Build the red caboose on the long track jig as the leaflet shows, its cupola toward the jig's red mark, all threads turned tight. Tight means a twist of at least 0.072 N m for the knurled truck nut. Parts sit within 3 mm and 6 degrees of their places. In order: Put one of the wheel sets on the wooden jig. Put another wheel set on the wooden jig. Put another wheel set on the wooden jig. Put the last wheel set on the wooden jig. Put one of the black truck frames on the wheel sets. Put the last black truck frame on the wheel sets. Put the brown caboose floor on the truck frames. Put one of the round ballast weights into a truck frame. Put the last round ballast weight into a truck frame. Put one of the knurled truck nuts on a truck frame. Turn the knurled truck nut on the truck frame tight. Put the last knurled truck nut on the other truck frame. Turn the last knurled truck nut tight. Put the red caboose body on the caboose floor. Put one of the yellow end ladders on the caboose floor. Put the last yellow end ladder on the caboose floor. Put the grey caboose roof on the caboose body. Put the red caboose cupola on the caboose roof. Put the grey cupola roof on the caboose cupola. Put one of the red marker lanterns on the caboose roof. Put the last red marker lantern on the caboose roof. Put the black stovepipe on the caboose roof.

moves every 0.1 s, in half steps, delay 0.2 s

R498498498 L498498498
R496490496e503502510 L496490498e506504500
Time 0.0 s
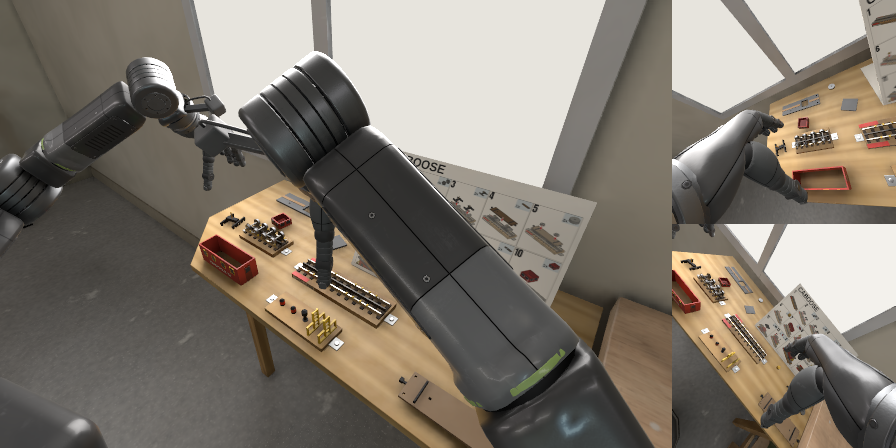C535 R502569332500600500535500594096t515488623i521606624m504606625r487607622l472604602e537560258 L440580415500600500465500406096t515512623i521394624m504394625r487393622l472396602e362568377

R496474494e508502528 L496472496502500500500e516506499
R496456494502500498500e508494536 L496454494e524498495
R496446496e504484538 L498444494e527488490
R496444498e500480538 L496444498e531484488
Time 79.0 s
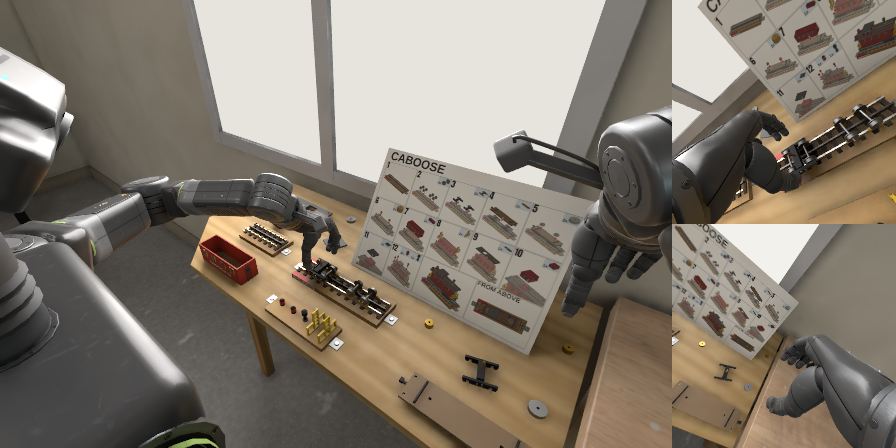C535 R569572317500600500564500577062t515509624i521585626m504586625r488586622l472588609e559563230 L489625400499600500436499423060t515491624i524416625m507416626r490460565l478460559e400591407

hold
L498498500
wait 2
Rt500499500i500501500
Rt500495501i501506501m500503501r500493499l501498501
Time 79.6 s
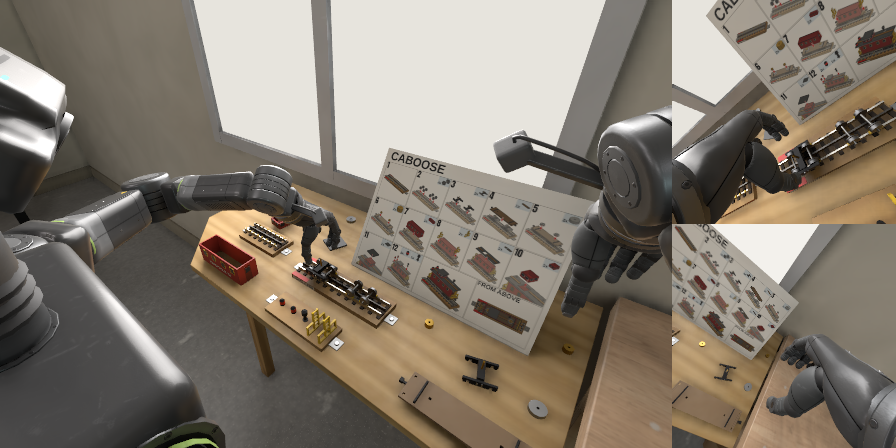C535 R569572317500600500564500577062t515509624i521585626m504586625r488586622l472588609e559563230 L489623400499600500436499423060t515491624i524416625m507416626r490460566l479461560e400590407

Rt500488501i501510501m501510501r500473489l502483501
Rt500486500i502517499m502516500r502456466l506457487
Rt500485498i502515498m502517499r502463450l507453463
Rt500490498r502482457l504471452
Rl501492467
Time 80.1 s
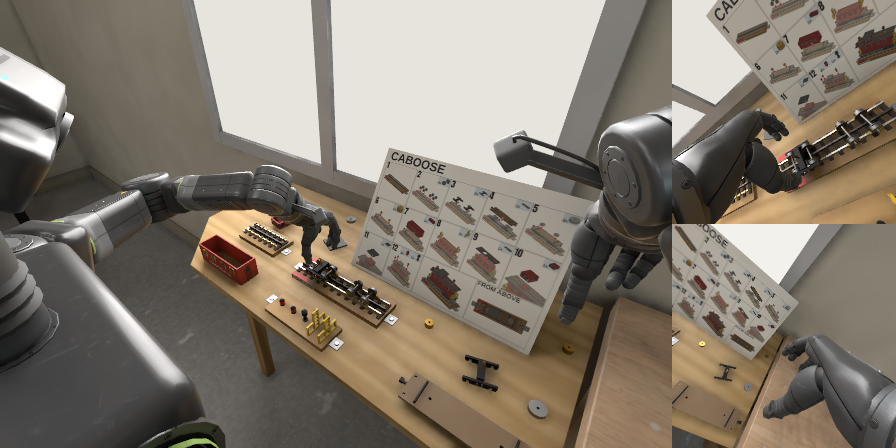C535 R569572317500600500564500577093t515494625i523603625m506601626r489543590l478546596e559563230 L489623400499600500436499423060t515491624i524416625m507416626r490460566l479461560e400590407

Rl499502487
Rr500500498l501500498
R496510504500498500500t500509501i500494501m500494500l501500496 L484492505e484488503
R493534512500494500500t500515501i500488501m500489500 L463480516
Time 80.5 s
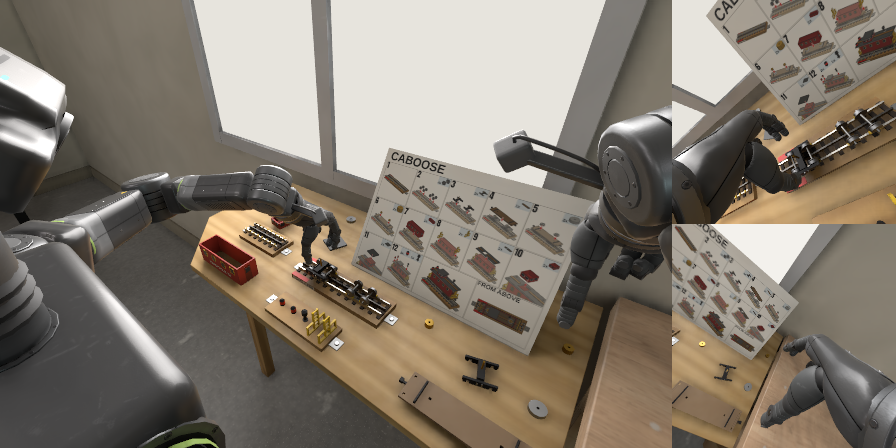C535 R569572317500600500564500577096t515488623i523605625m506606625r490540567l478539563e559563230 L489623400499600500436499423060t515491624i524416625m507416626r490460566l479461560e400590407

R489564521500490500500t500515501i500489500m500488500 L438466530
R486590529500486500500t500512500m500488500 L416456541
R484602535500484500500t500506500i500493499m500489500 L405450546
R484606537500484498500t500506500i500499500m500498500 L403448548
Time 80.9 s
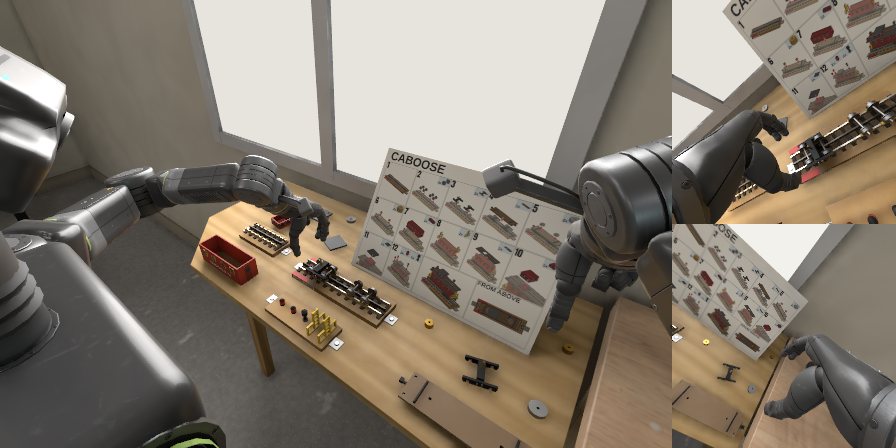C535 R568582320500600500560500580076t515503624i523592626m506595625r490540566l479539560e559565229 L481619404499600500436499423060t515491624i524416625m507416626r490460566l479461560e393588408

R486606535502484498500t500511500i500495501m500497500r500500498l500501498 L403450548
R486608535502484500500t500501500i500497500m500498500r501500500l500501500e502522508 L403450548500500498500
R486608535500484500500t500504500m500496500r501500500 L403448546
R486606535500484500500t500495500m500498500r500500501l500500501 L403448548
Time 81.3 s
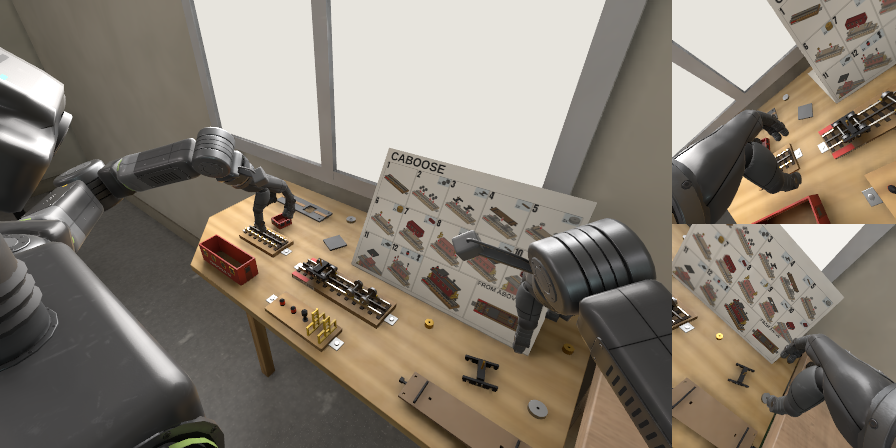C535 R565607329500600500549500587059t515513624i523587626m506587625r490540565l479539559e559573230 L459608415499600500436499423060t515491624i524416625m507416626r490460566l479461560e367581403

R490594531502486500500 L414454543
R491574525502488500500 L432464534
R495552516500492500500 L455476521
R498530508 L479488509
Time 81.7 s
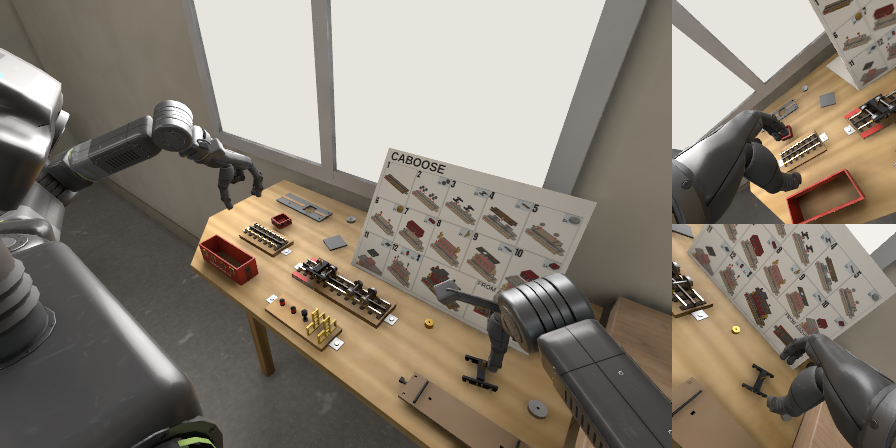C535 R562627336500600500540500592062t515509624i523586625m506585625r490540566l478539560e561578234 L441599424500600500436500423060t515491624i524416625m507416626r490460566l479461560e351576396

R500512500
hold
R500498498
hold
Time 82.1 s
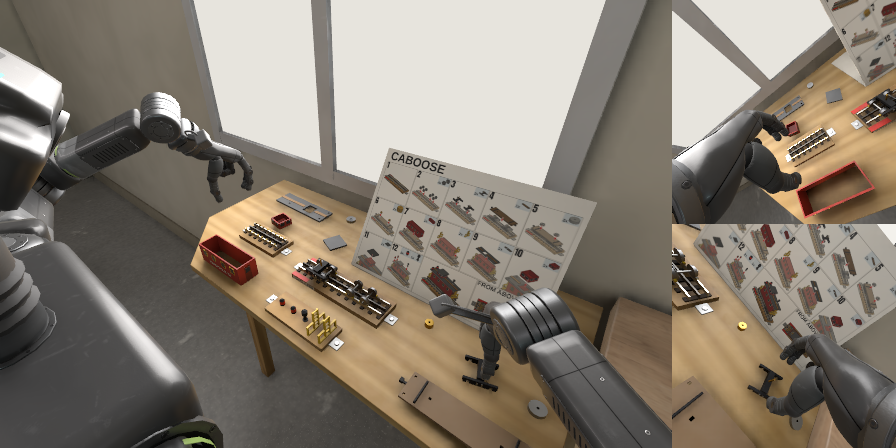C535 R562631337500600500538500592062t515509624i523586625m506585625r490540566l478539560e561580236 L438597425500600500436500423060t515491624i524416625m507416626r490460566l479461560e349576394

hold
hold
hold
L502498498
L504500498
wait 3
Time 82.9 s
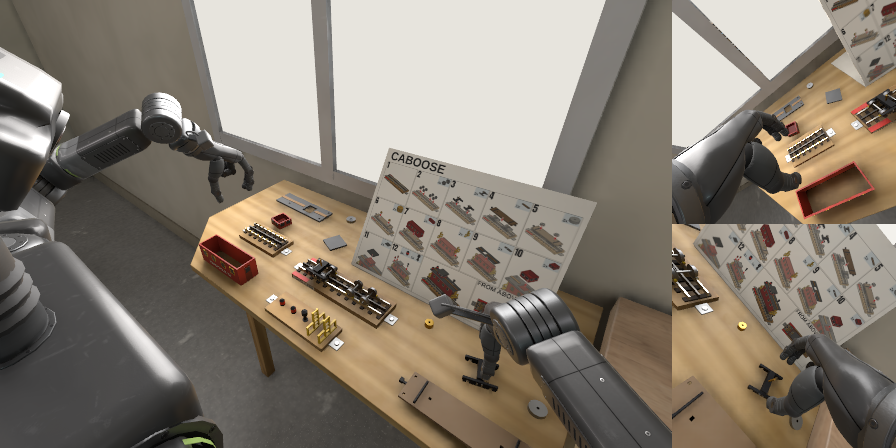C535 R562631337500600500538500592062t515509624i523586625m506585625r490540566l478539560e561580235 L439598425500600500436500423060t515491624i524416625m507416626r490460566l479461560e350576395

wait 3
R500512500
R500528500
R500540498
R500542498502502500500
R498536498
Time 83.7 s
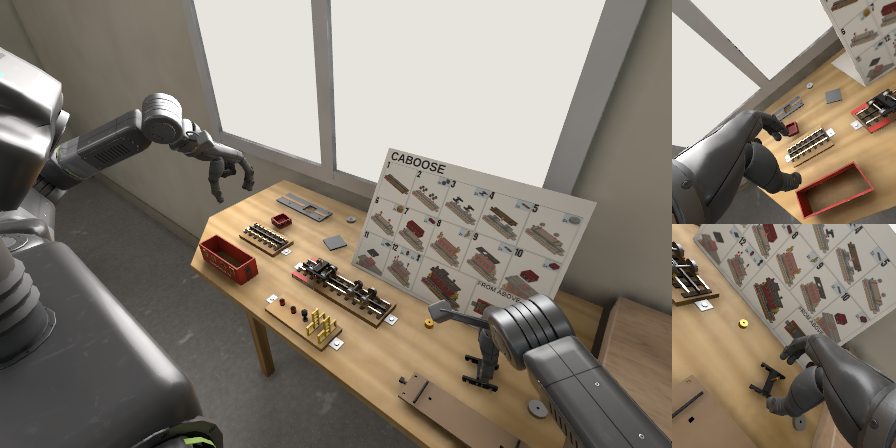C535 R562636337500600500538500592062t515509624i523586625m506585625r490540566l478539560e561581236 L439598425500600500436500423060t515491624i524416625m507416626r490460566l479461560e350576395

R498528498t500503500i501498500m500497500
R500518500t500505500i501495500m500495500
R500510500i500495500m500495500
R500504500t500504500i500495500m500495500
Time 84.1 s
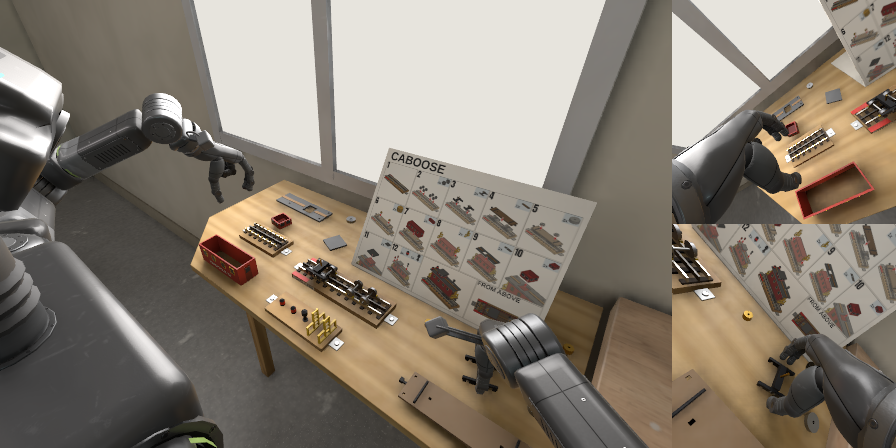C535 R562642337500600500539500592058t515511624i524584625m506583625r490540566l478539560e561583236 L439597425500600500436500423060t515491624i524416625m507416626r490460566l479461560e350576395

Rt500504500i500495500m500495500
Rt500504500i500495500m500495500
Rt500504500i500495500m500495500
Rt500499500i500495500m501500500
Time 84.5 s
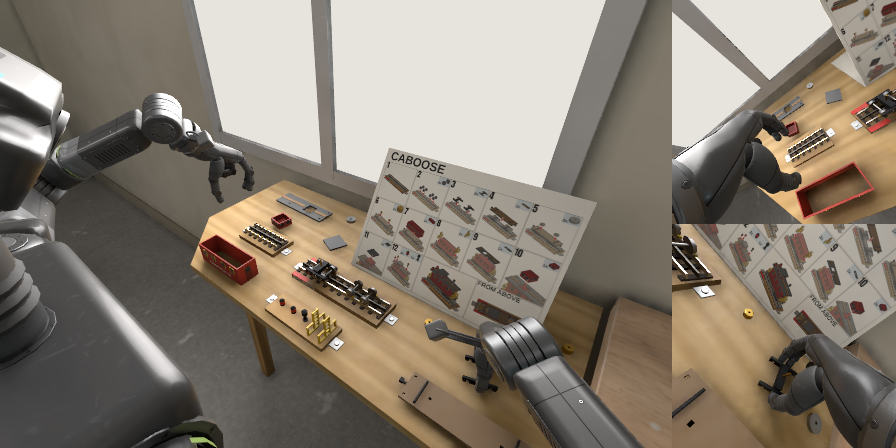C535 R562643337500600500539500592047t515515625i524578625m506577625r490540566l478539560e561584236 L439597425500600500436500423060t515491624i524416625m507416626r490460566l479461560e350576395

Rt500504500i500499500m500498500
Rt500510499i499497500m500496499r500500498l501500498
Rt501517498i499495499m500493498r500500497
Ri499494499l501500497
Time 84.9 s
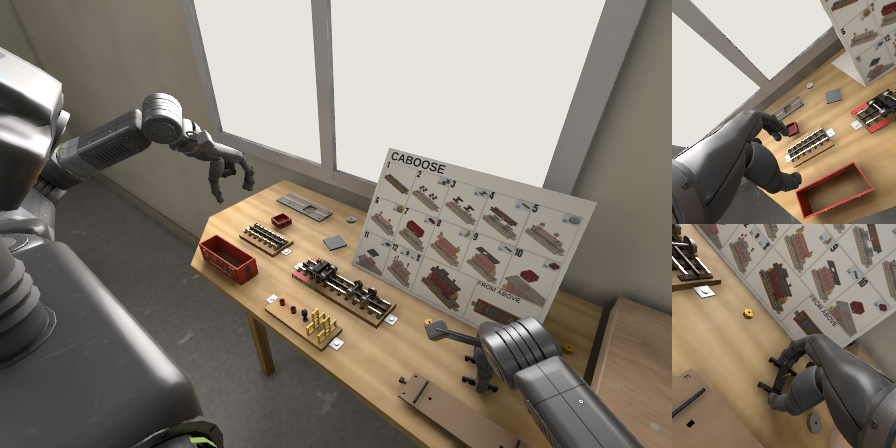C535 R562643337500600500539500592046t515515625i524576626m506576626r490540566l479539559e561584236 L439598425500600500436500423060t515491624i524416625m507416626r490460566l479461560e350576395

Rt501516498i499491499m500491498r500500497
Rr500500497l501500498
Rt501515497l500500498
Rt501516497r500500497l500500498
hold
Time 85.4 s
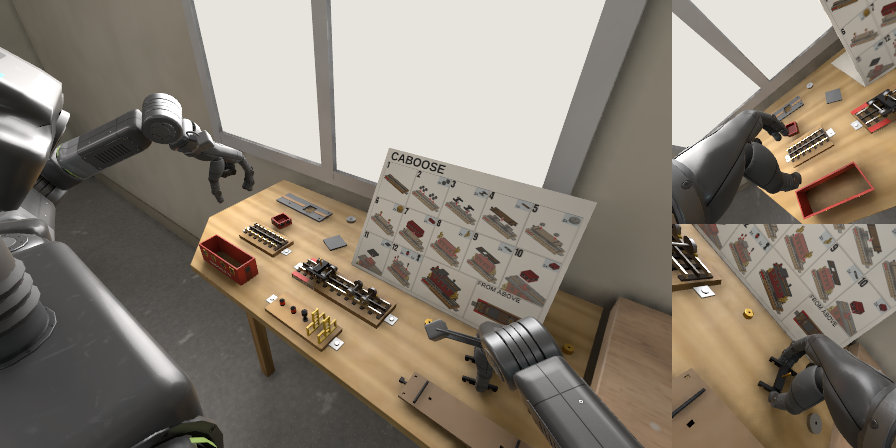C535 R562643337500600500539500592044t515516625i523575626m507575625r490540561l479539556e561584236 L439598425500600500436500423060t515491624i524416625m507416626r490460566l479461560e350576395

Rr500501497l500501498
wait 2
R500490498r500501498l500501498
R500480498
R498468500
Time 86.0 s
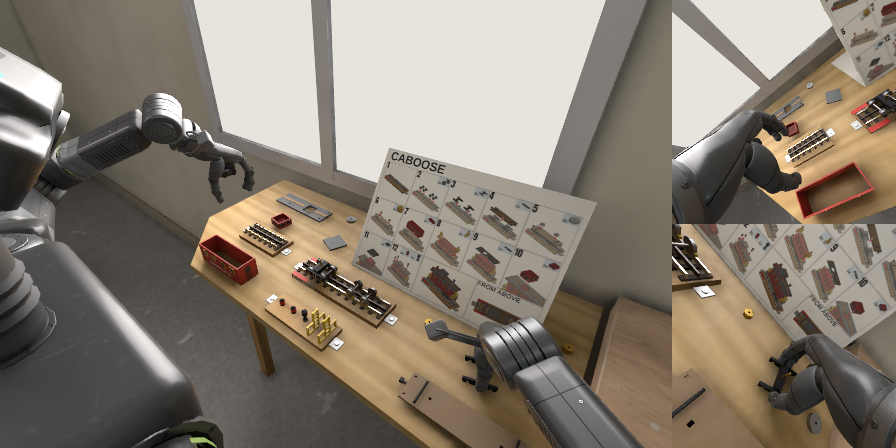C535 R562643337500600500539500592044t515516625i523575626m507575625r490541558l479541553e561584236 L439598425500600500436500423060t515491624i524416625m507416626r490460566l479461560e350576395

R494464502r499502499l500501499e502484506
R475466520500504500500e507484524
R452470541500508500500e511496551
R433472558498510500500e513504577
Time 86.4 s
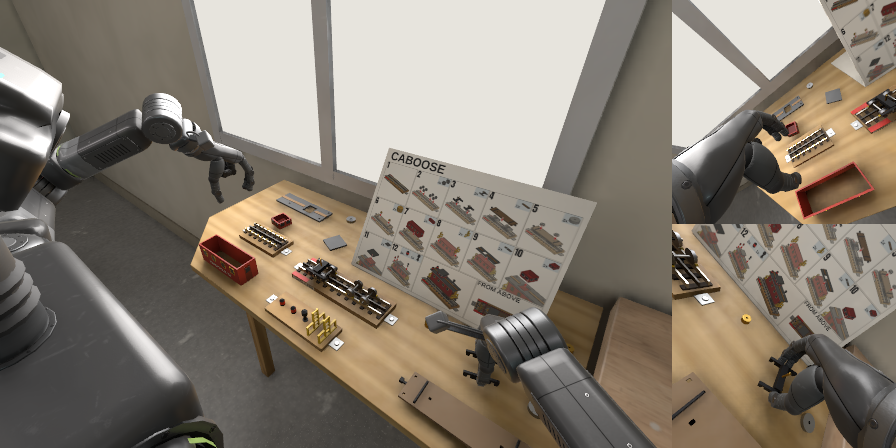C535 R562638337500600501539499592044t515516625i523575626m507575625r490542556l478542551e561582236 L439598425500600500436500423060t515491624i524416625m507416626r490460566l479461560e350576395

R426470567500512500500e509504592
R422470569500514500500e504500604
R420470569500514500500e498500608
R420474567500514500500e491498613
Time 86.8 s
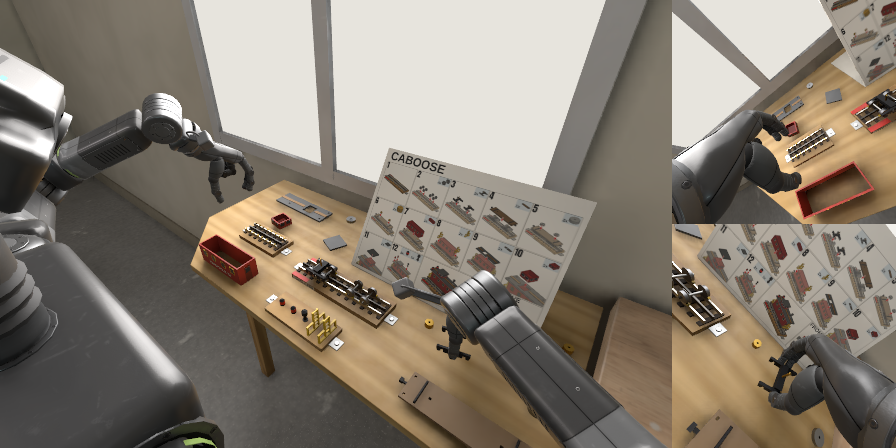C535 R548631349500600500546500589044t515516625i523575626m507575625r490543556l478542551e563581255 L439597425500600500436500423060t515491624i524416625m507416626r490460566l479461560e350576395

R420474569502514500500e483494613
R420478567500514500500
R420480567500514500500
R420486567500514500500
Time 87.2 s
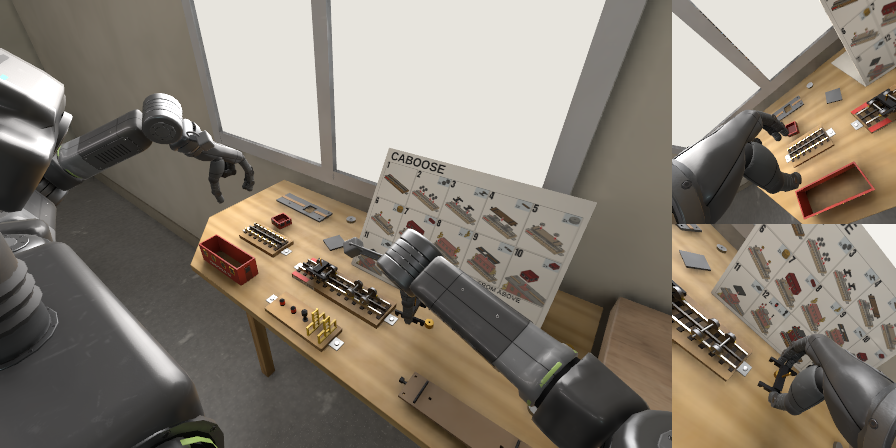C535 R533627362500600500554500584044t515516625i523575626m507575625r490543556l478542551e561581272 L439598425500600500436500423060t515491624i524416625m507416626r490460566l479461560e350576395

R424494565502512500500
R439508550502510502500e457502577 L500496496
R458520533
R481524515500504500500
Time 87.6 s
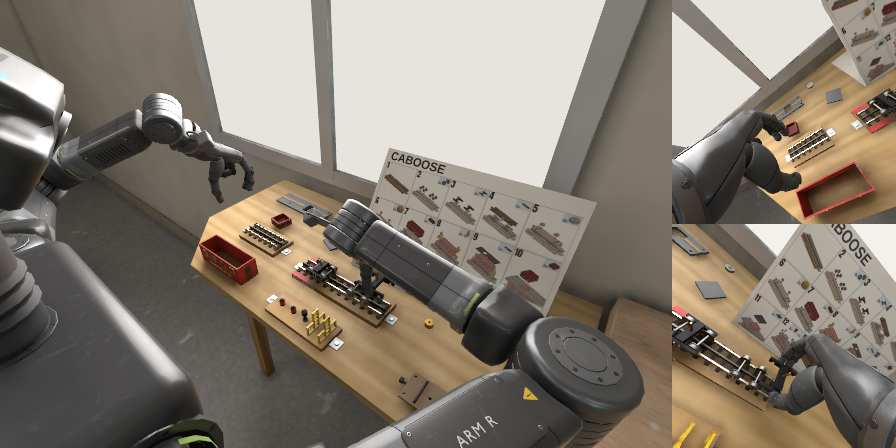C535 R515624378500600501563500578044t515516625i523575626m507575625r490543556l478542551e551581299 L439598426500600500436500423060t515491624i524416625m507416626r490460566l479461560e350576395

R494522502
R500514498
R502508496
hold
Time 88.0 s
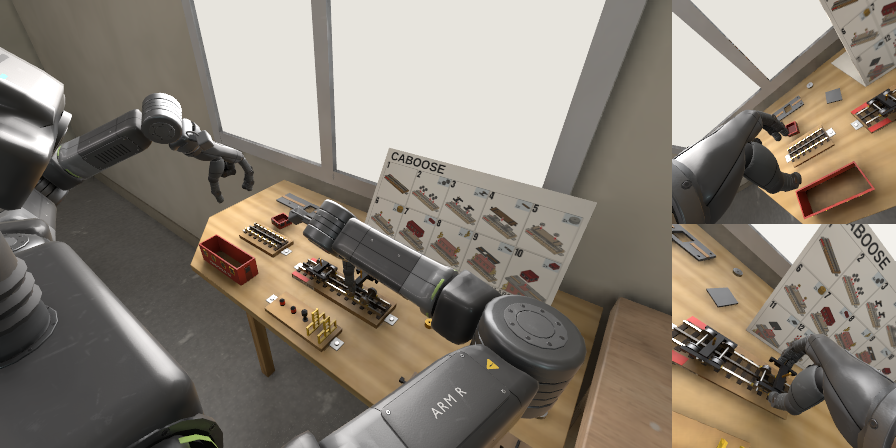C535 R511629381500600500565500576044t515516625i523575626m507575625r490543556l478542551e548583302 L439597425500600500436500423060t515491624i524416625m507416626r490460566l479461560e350576395

hold
R500498498 L500498498
hold
hold
hold
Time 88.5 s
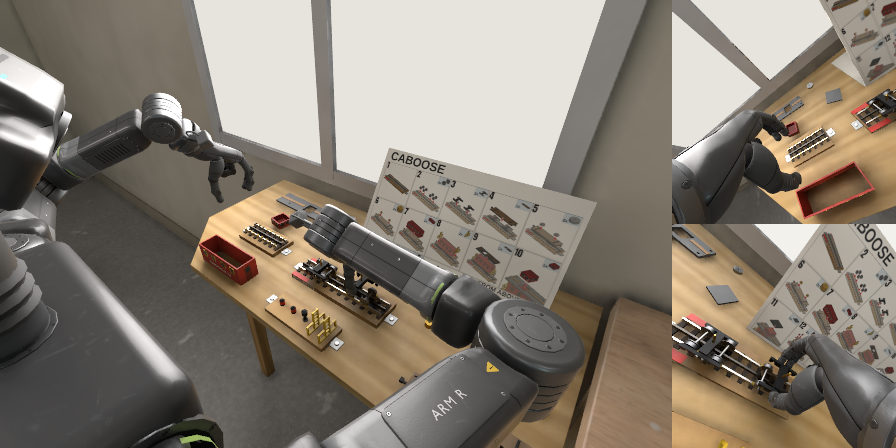C535 R512630381500600500565500576044t515516625i523575626m507575625r490543556l478542551e548584302 L439598425500600500436500423060t515491624i524416625m507416626r490460566l479461560e350576395

hold
R502496496
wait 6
R500500496502500500500
R498504496504498502500t500516497i500492498m499492498
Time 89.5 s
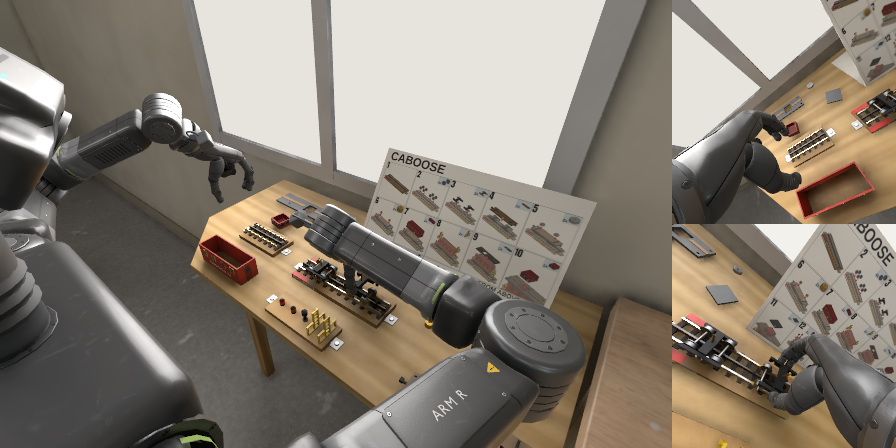C535 R512630381500600500565500576044t515516625i523575626m507575625r490543556l478542551e549584301 L439598425500600500436500423060t515491624i524416625m507416626r490460566l479461560e350576395

R498508496
R500508498
R502506498
R500504498
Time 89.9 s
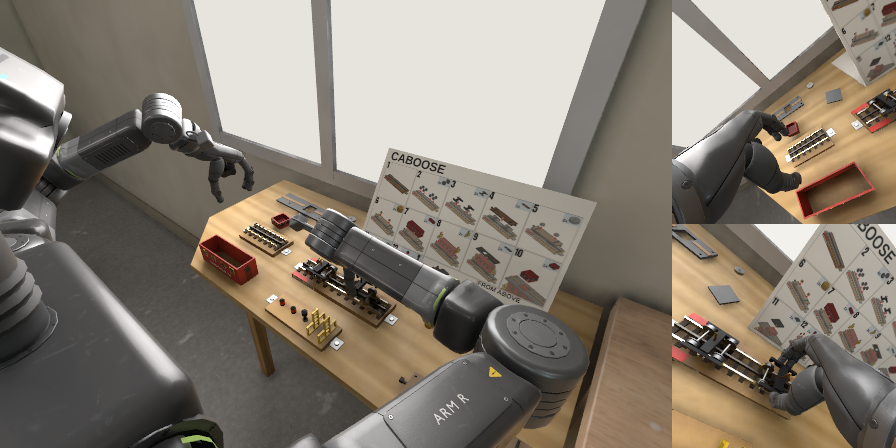C535 R511632381499600502564499577044t514516624i524575625m506575625r490543556l478542551e549585301 L439598425500600500436500423060t515491624i524416625m507416626r490460566l479461560e350576395

R500502496
R500502496
hold
hold
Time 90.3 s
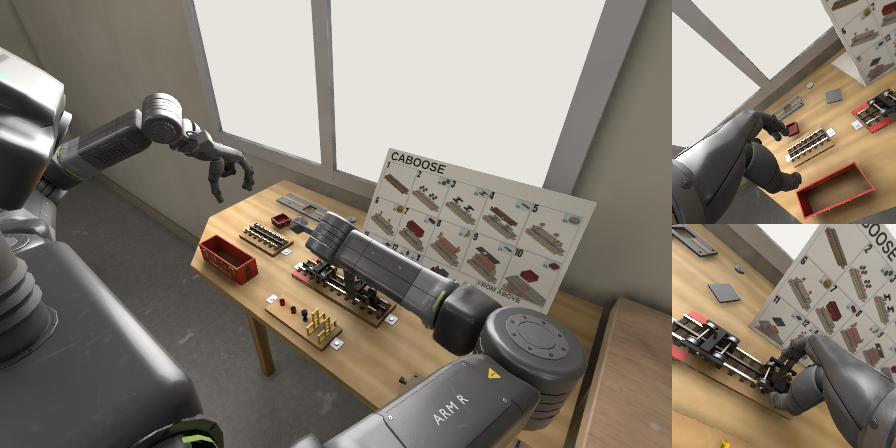C535 R512633381499600502564499577044t514516624i524575625m506575625r490543556l478542551e549586300 L439598425500600500436500423060t515491624i524416625m507416626r490460566l479461560e350576395

hold
hold
Rt502516498
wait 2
R500500500498500498500
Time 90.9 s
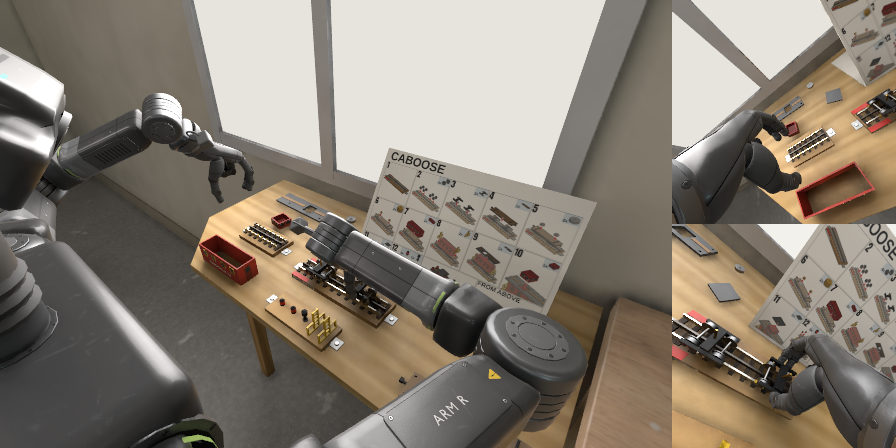C535 R512633381499600502564499577044t515516624i524575625m506575625r490543556l478542551e549586300 L439598425500600500436500423060t515491624i524416625m507416626r490460566l479461560e350576395

R500504500496502496500
R500506500
R500506498
R500506496
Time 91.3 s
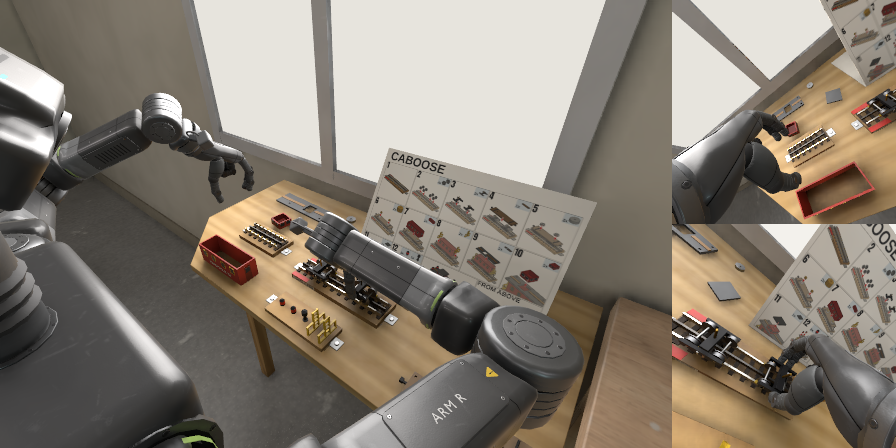C535 R512634381500600500564500577044t515516625i524575625m506575625r490543556l478542551e548586301 L439598425500600500436500423060t515491624i524416625m507416626r490460566l479461560e350576395

hold
hold
hold
hold
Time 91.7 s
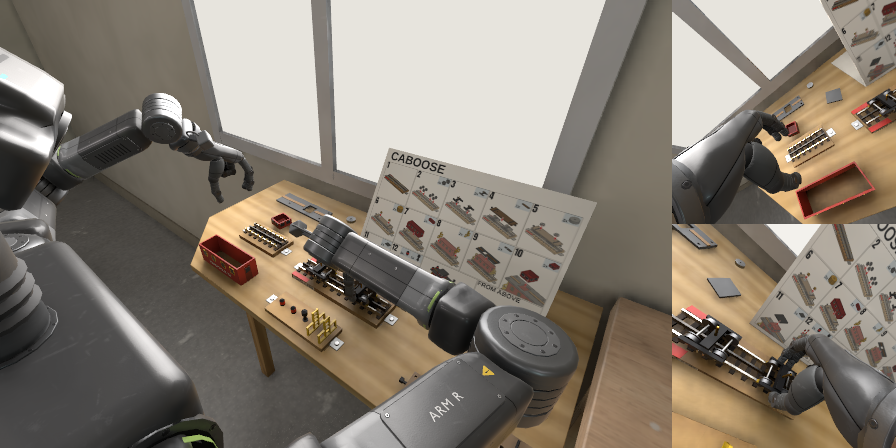C535 R511635381500600500565500576044t515516625i524575625m506575625r490543556l478542551e548586302 L439598425500600500436500423060t515491624i524416625m507416626r490460566l479461560e350576395

hold
hold
R500500498
Rt501512498i499494499m500494499
R500500498t500504500i500498500m500498500
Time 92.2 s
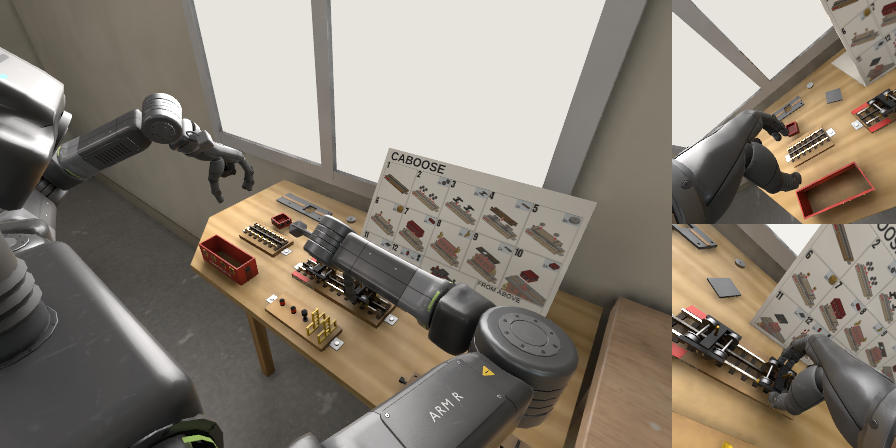C535 R511635381500600500565500576044t515516625i524575625m506575625r490543556l478542551e548586302 L439598425500600500436500423060t515491624i524416625m507416626r490460566l479461560e350576395

Rt500499500i500501500m500501500
Rt500499500i500501500m500501500
Rt500499500i500502500m500502500
Rt500498500i500503500m500503500
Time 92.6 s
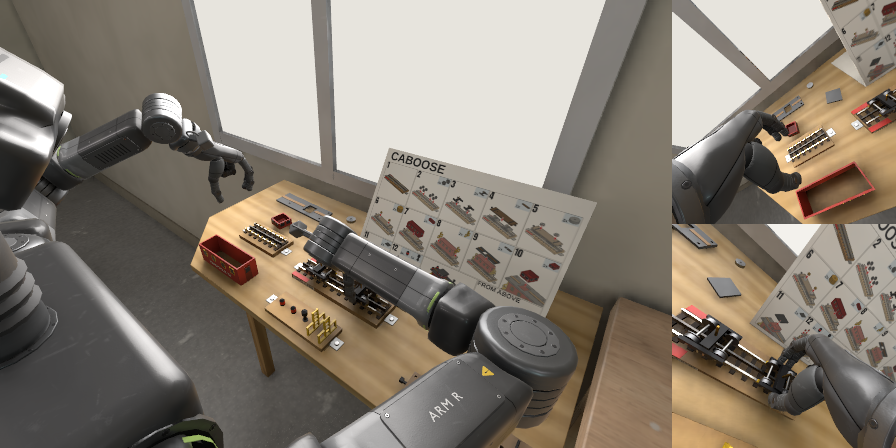C535 R511636381500600500565500576047t515514625i524576625m506576626r490543556l478542551e548587302 L439598425500600500436500423060t515491624i524416625m507416626r490460566l479461560e350576395

Rt500495500i500506500m500506500r500499501l500499501
Rt500494500i500507500m500507500r500499502l501498504
Rt500497500i500505500r500498506l500499503
Rr500499504l501498505
Rl500500503
